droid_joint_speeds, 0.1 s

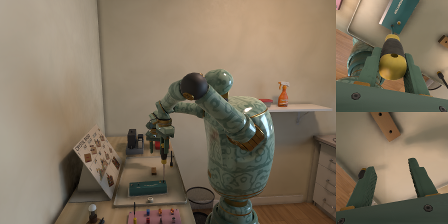R joints 101 49 -94 121 120 -104 34, 429 -194 114, 0 0 -100, 94 -33 0, 48. L joints 144 16 -120 114 146 -75 117, 399 51 223, 0 1 -100, 32 -95 0, 32. Torso joints 267. Base. Camera 473 1008 605, -9 -98 -20, -100 9 0

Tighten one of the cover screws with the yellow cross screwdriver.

[0.00, -0.01, 0.00, -0.01, 0.00, 0.00, 0.00, 0.56, -0.43, 0.25, 0.45, 0.04, -0.26, -0.49, -1.52, 0.78, -0.001, 0.000, 0.000, 0.00]
